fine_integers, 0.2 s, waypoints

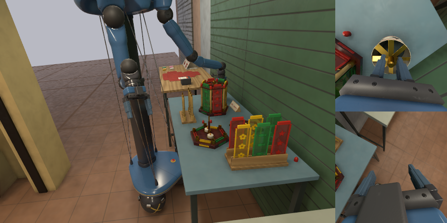R 424 -426 1097, 44 -27 -85, -18 -96 22, 94. L 311 647 850, 0 -1 -100, 23 97 -1, 32. Base. Camera 1017 -905 1447, -60 68 -42, 77 63 -9
42409,-42647,109734,27956,-1764,6965,9400,31144,64712,85000,-3639,-31173,88,3186,0,0,0

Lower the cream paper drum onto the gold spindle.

42391,-42637,109743,27957,-1764,6964,9400,31141,64709,84992,-3643,-31172,89,1186,-14,7,1
